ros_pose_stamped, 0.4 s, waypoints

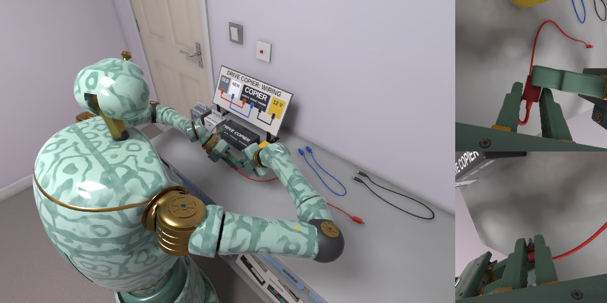R 470 -67 96, 3 72 -70, 1 -70 -72, 10. L 445 -59 92, 32 -68 -66, -6 -71 70, 22. Base. Camera -1 -527 779, 48 55 -68, 72 -69 -5
right_pose: {position: {x: 0.4703, y: -0.0674, z: 0.0964}, orientation: {x: -0.921, y: 0.003, z: -0.016, w: 0.389}}
right_gripper: {position: 0.0098}
left_pose: {position: {x: 0.4452, y: -0.0590, z: 0.0923}, orientation: {x: 0.910, y: 0.033, z: 0.164, w: 0.380}}
left_gripper: {position: 0.0223}
base: {forward: 0.0000, left: 0.0000, turn_left: 0.000}

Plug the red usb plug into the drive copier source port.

right_gripper: {position: 0.0000}
left_pose: {position: {x: 0.4459, y: -0.0590, z: 0.0926}, orientation: {x: 0.910, y: 0.033, z: 0.164, w: 0.380}}
left_gripper: {position: 0.0003}
base: {forward: 0.0001, left: 0.0001, turn_left: 0.000}
